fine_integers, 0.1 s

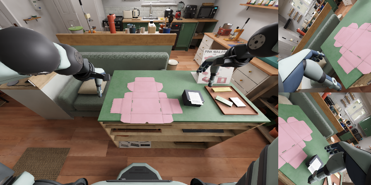R 457 -286 1205, 0 0 -100, 100 0 0, 81, tips 13 -10 103, 18 89 104, 3 90 105, -11 90 102. L 432 157 1173, 0 0 -100, -100 0 0, 81, tips 13 10 103, 18 -89 104, 3 -89 105, -11 -90 102. Base. Head 0 47. Camera 133 -4 1455, 68 0 -73, 0 -100 0
45709,-28638,120521,-22198,-22175,-19,8060,1252,-1034,10330,1775,8897,10428,330,8962,10529,-1055,8989,10218,43225,15681,117268,-22196,22214,42,8060,1263,1030,10331,1773,-8901,10426,337,-8950,10526,-1054,-9013,10209,0,0,0,14,8184

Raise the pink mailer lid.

45733,-28186,120635,-22211,-22207,35,8060,1251,-1032,10330,1776,8896,10428,329,8961,10529,-1056,8988,10219,43252,16127,117207,-22222,22230,0,8060,1262,1030,10331,1773,-8901,10426,337,-8950,10526,-1054,-9013,10209,0,0,0,18,8184
